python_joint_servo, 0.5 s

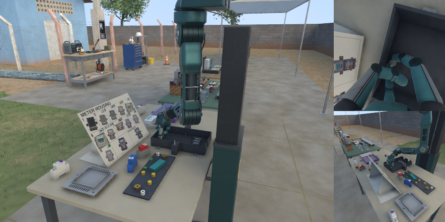R joints 60 -14 98 51 -51 112, 314 -214 24, 28 -7 -96, -93 23 -29, 25, tips 0 29 106, 14 8 153, -14 8 153. Torso joints 841. Base. Camera -185 959 646, 34 -88 -34, -93 -36 0
arm.servo_j([1.052, -0.242, 1.710, 0.896, -0.885, 1.952])
arm.gripper.move(0.025)
arm.move_thumb(0.000, 0.029, 0.106)
arm.move_index(0.014, 0.008, 0.153)
arm.move_middle(-0.014, 0.008, 0.153)
torso.move(0.841)
base.move(0.000, 0.000, 0.000)

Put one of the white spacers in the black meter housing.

arm.servo_j([1.052, -0.243, 1.710, 0.895, -0.885, 1.952])
arm.gripper.move(0.047)
arm.move_index(0.028, 0.017, 0.152)
arm.move_middle(-0.030, 0.018, 0.152)
